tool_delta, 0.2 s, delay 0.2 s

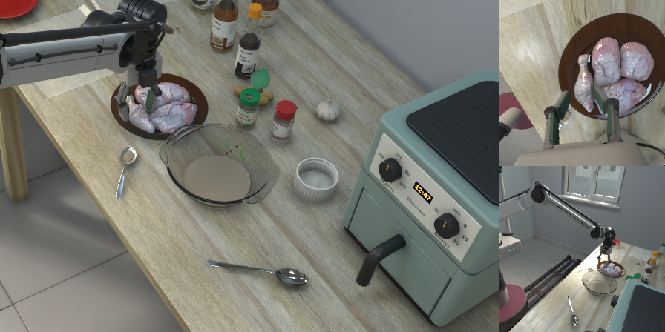R -83 1160 1198, 0 100 0, 84 0 54, 48. Camera 1205, 10 73 67, 99 -14 0

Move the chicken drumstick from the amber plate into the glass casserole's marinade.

R500499515500500500493
